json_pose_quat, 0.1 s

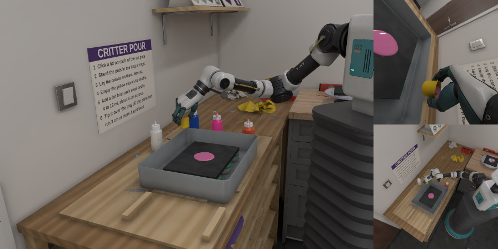R 504 -465 164, 22 -36 -91, 90 43 5, 40, tips 15 18 124, 24 73 125, 6 72 125, -10 43 56, -22 42 50. Base. Camera 847 756 568, -27 -91 -32, -95 30 -4
{"arm": {"position": [0.504, -0.465, 0.164], "rotation": [0.195, 0.524, 0.824, -0.092], "gripper": 0.040, "thumb": [0.015, 0.018, 0.124], "index": [0.024, 0.073, 0.125], "middle": [0.006, 0.072, 0.125], "ring": [-0.010, 0.043, 0.056], "little": [-0.022, 0.042, 0.050]}, "base": [0.000, 0.000, 0.000]}

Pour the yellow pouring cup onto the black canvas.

{"arm": {"position": [0.514, -0.533, 0.163], "rotation": [0.242, 0.489, 0.828, -0.129], "gripper": 0.025, "thumb": [0.016, 0.027, 0.123], "index": [0.023, 0.069, 0.125], "middle": [0.006, 0.066, 0.123], "little": [-0.022, 0.041, 0.051]}}
